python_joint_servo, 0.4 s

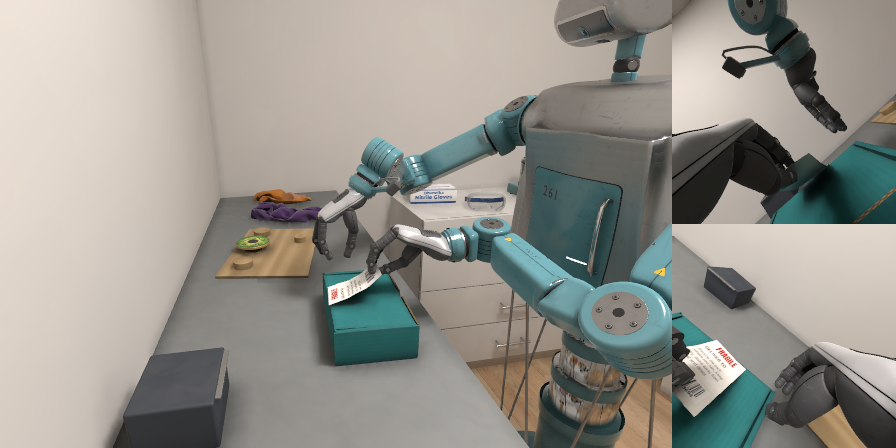R joints 59 34 -52 107 33 -90 59, 547 -162 120, 0 7 -100, 99 -10 -1, 23, tips 15 27 125, 21 65 126, 4 65 126. L joints 52 11 -86 108 -38 -85 82, 498 -53 124, 74 -10 -67, -66 9 -74, 0, tips 15 -40 124, 21 -52 124, 4 -54 124. Torso joints 321. Base. Camera 715 587 443, -21 -92 -32, -97 23 -3
right.servo_j([1.034, 0.591, -0.909, 1.876, 0.572, -1.576, 1.038])
right.gripper.move(0.023)
right.move_thumb(0.015, 0.027, 0.125)
right.move_index(0.021, 0.065, 0.126)
right.move_middle(0.004, 0.065, 0.126)
left.servo_j([0.901, 0.193, -1.497, 1.882, -0.666, -1.483, 1.428])
left.gripper.move(0.000)
left.move_thumb(0.015, -0.040, 0.124)
left.move_index(0.021, -0.052, 0.124)
left.move_middle(0.004, -0.054, 0.124)
torso.move(0.321)
base.move(0.000, 0.000, 0.000)

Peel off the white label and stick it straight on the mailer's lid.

right.servo_j([1.035, 0.582, -0.912, 1.867, 0.566, -1.571, 1.038])
right.gripper.move(0.006)
right.move_thumb(0.015, 0.036, 0.124)
right.move_index(0.021, 0.058, 0.126)
right.move_middle(0.004, 0.057, 0.126)
left.servo_j([0.895, 0.193, -1.511, 1.877, -0.676, -1.487, 1.441])
left.move_thumb(0.015, -0.043, 0.122)
left.move_index(0.021, -0.050, 0.123)
left.move_middle(0.004, -0.053, 0.124)
